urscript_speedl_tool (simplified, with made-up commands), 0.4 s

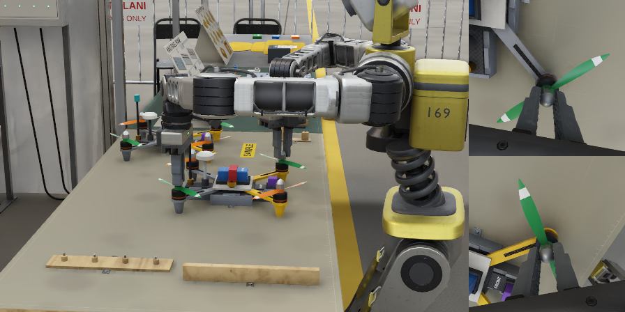R 122 536 1856, 0 100 0, 85 0 53, 18. L -126 536 1646, 0 100 0, -17 0 -99, 18. Base. Camera 619, 0 28 96, 100 0 0

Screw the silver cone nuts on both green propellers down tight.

right: speedl(in_tool([0.000, 0.000, 0.000, 0.00, 0.00, 1.71]), a=5)
right: rq_move(255)
left: speedl(in_tool([0.000, 0.000, 0.000, 0.00, 0.00, 1.93]), a=5)
left: rq_move(254)
set_base([0.000, 0.000, 0.000])
